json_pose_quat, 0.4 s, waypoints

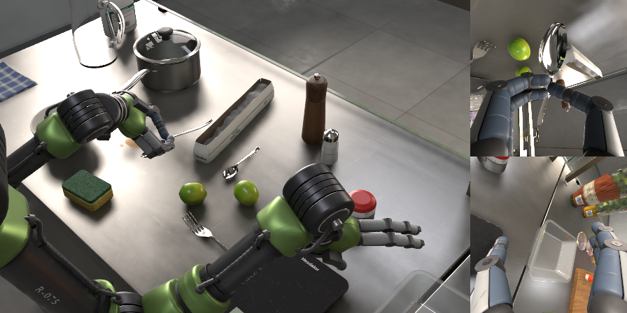R 587 -429 150, 70 -31 -65, 36 -63 69, 126, tips 0 -75 146, 12 74 147, -12 74 147. L 548 55 133, 59 -21 -78, 58 78 23, 0, tips 0 7 128, 12 -6 130, -12 -8 130. Camera -15 -760 916, 51 56 -65, 72 -69 -3
{"right": {"position": [0.587, -0.429, 0.150], "rotation": [0.292, 0.851, 0.315, 0.303], "gripper": 0.126, "thumb": [0.000, -0.075, 0.146], "index": [0.012, 0.074, 0.147], "middle": [-0.012, 0.074, 0.147]}, "left": {"position": [0.548, 0.055, 0.133], "rotation": [0.332, 0.331, 0.883, 0.003], "gripper": 0.000, "thumb": [0.000, 0.007, 0.128], "index": [0.012, -0.006, 0.130], "middle": [-0.012, -0.008, 0.130]}}

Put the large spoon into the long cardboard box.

{"left": {"position": [0.701, 0.096, 0.131], "rotation": [0.310, 0.092, 0.942, -0.088], "thumb": [0.000, 0.006, 0.127], "index": [0.012, -0.005, 0.129], "middle": [-0.012, -0.006, 0.129]}}
